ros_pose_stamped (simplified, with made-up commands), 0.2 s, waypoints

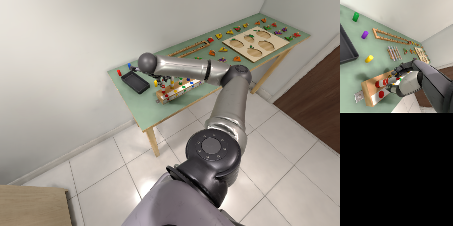R 429 -378 114, -2 -1 -100, 21 -98 0, 24, tips 13 21 104, 20 58 105, 6 57 104, -8 35 52. Base. Head -48 58. Camera 96 -54 580, 35 -39 -85, -75 -66 0
pose: {position: {x: 0.4292, y: -0.3780, z: 0.1141}, orientation: {x: 0.994, y: 0.105, z: -0.010, w: 0.002}}
gripper: {position: 0.0236}
thumb: {thumb_x: 0.0130, thumb_y: 0.0211, thumb_z: 0.1043}
index: {index_x: 0.0201, index_y: 0.0577, index_z: 0.1047}
middle: {middle_x: 0.0055, middle_y: 0.0570, middle_z: 0.1042}
ring: {ring_x: -0.0082, ring_y: 0.0346, ring_z: 0.0519}
base: {forward: 0.0000, left: 0.0000, turn_left: 0.000}
head: {pan: -0.846, tilt: 1.018}

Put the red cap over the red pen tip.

pose: {position: {x: 0.4296, y: -0.3782, z: 0.1348}, orientation: {x: 0.994, y: 0.105, z: -0.010, w: 0.002}}
gripper: {position: 0.0247}
thumb: {thumb_x: 0.0131, thumb_y: 0.0208, thumb_z: 0.1043}
index: {index_x: 0.0208, index_y: 0.0585, index_z: 0.1047}
middle: {middle_x: 0.0055, middle_y: 0.0578, middle_z: 0.1050}
ring: {ring_x: -0.0082, ring_y: 0.0339, ring_z: 0.0546}
base: {forward: 0.0002, left: -0.0001, turn_left: 0.000}
head: {pan: -0.844, tilt: 1.017}
